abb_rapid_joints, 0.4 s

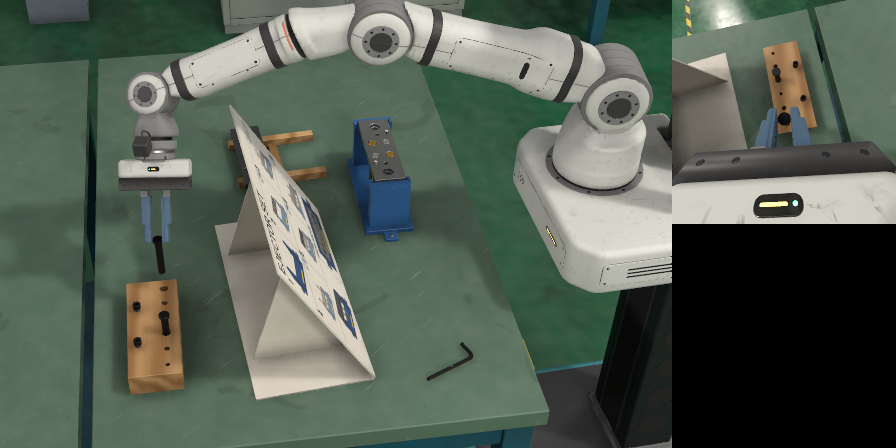R joints 8 67 48 39 70 77, 809 26 998, 10 58 -81, 99 -17 -1, 16. Torso joints 601. Base. Camera 807 1393 2195, -16 -74 -66, -98 20 1
MoveAbsJ [8.1,66.5,47.6,38.7,69.9,76.7], vmax, fine, tool0;
g_MoveTo 16.4;
Set_torso [601.4];
Set_base [0.0,0.0,0.0];

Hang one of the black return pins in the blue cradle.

MoveAbsJ [12.5,58.5,52.7,37.6,73.4,77.2], vmax, fine, tool0;
g_MoveTo 0.0;
Set_base [-0.1,0.0,0.0];
